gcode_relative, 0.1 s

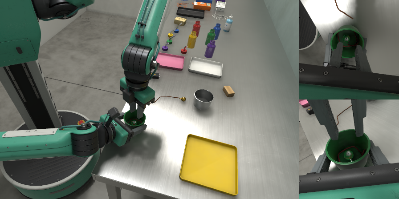R 473 373 27, -32 87 -38, 94 34 -1, 72. L 477 376 80, 0 -1 -100, 95 31 -1, 26. Camera 894 187 597, -62 35 -71, 44 90 6

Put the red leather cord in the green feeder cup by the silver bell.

T1 G91 G1 X0.0 Y0.0 Z0.0 A0.0 B0.0 C0.0 S65.6
